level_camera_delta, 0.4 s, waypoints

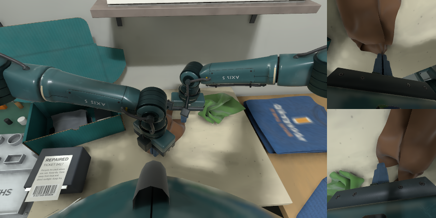R 79 488 388, -3 100 0, -100 -3 0, 0. L -27 453 233, -1 100 0, 74 1 -67, 2. Base. Head -3 48. Camera 501, 0 74 67, 100 0 0

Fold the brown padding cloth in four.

R500502500500500500501 L507504486500491500501
